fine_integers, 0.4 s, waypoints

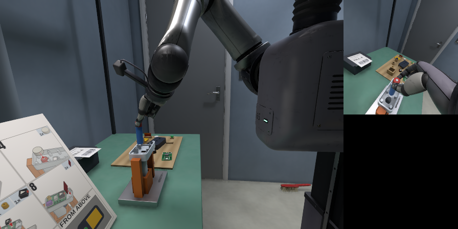R 416 -58 219, 52 -3 -85, 4 -100 6, 4, tips 13 29 104, 13 54 105, 6 38 53, -9 36 47. Base. Camera 260 361 329, 15 -97 -21, -99 -15 -4
41589,-5791,21888,29795,884,8378,422,1281,2909,10418,1262,5429,10493,581,3752,5303,-860,3593,4672,0,0,0

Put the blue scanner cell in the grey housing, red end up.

41275,-4915,18986,29891,1122,8457,0,1396,4150,10011,1470,4180,10105,581,3759,5302,-859,3597,4665,-9,-6,0
